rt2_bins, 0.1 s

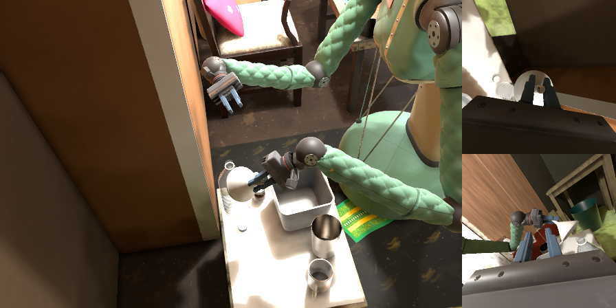R 723 182 816, -24 97 0, 90 22 -39, 26. L 702 441 721, 83 1 -56, 50 -46 73, 17. Camera 754 1246 1866, 0 -64 -77, -99 12 -10

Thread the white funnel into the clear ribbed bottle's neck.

0 128 129 128 130 129 127 194 127 118 139 120 118 126 222
